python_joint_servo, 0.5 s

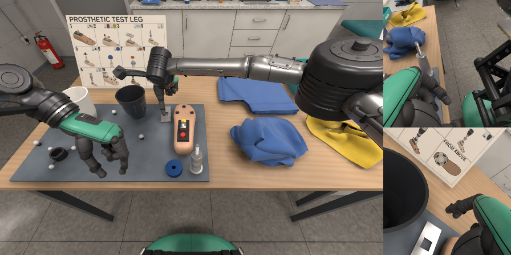R joints 99 5 -100 75 -123 67 -103, 585 102 884, -1 2 -100, 100 7 -1, 96, tips 15 -9 124, 23 103 125, 6 103 126, -10 40 66, -22 39 60. L joints 55 80 -50 127 125 -76 -31, 290 177 941, -47 -8 -88, -18 98 0, 14, tips 15 -26 124, 15 -68 125, 6 -44 74, -10 -40 66, -21 -39 60. Torso joints 221. Base. Head 0 42. Camera 148 0 1266, 63 0 -77, 0 -100 0
right.servo_j([1.727, 0.090, -1.745, 1.318, -2.140, 1.177, -1.806])
right.gripper.move(0.096)
right.move_thumb(0.015, -0.009, 0.124)
right.move_index(0.023, 0.103, 0.125)
right.move_middle(0.006, 0.103, 0.126)
right.move_ring(-0.010, 0.040, 0.066)
right.move_little(-0.022, 0.039, 0.060)
left.servo_j([0.966, 1.397, -0.875, 2.214, 2.187, -1.320, -0.542])
left.gripper.move(0.014)
left.move_thumb(0.015, -0.026, 0.124)
left.move_index(0.015, -0.068, 0.125)
left.move_middle(0.006, -0.044, 0.074)
left.move_ring(-0.010, -0.040, 0.066)
left.move_little(-0.021, -0.039, 0.060)
torso.move(0.221)
base.move(0.000, 0.000, 0.000)
head.move(0.000, 0.732)

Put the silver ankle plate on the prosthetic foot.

right.servo_j([1.701, 0.059, -1.762, 1.285, -2.164, 1.156, -1.787])
right.move_index(0.024, 0.102, 0.125)
right.move_little(-0.021, 0.039, 0.060)
left.move_index(0.015, -0.067, 0.125)
left.move_middle(0.006, -0.044, 0.075)
left.move_little(-0.022, -0.039, 0.060)
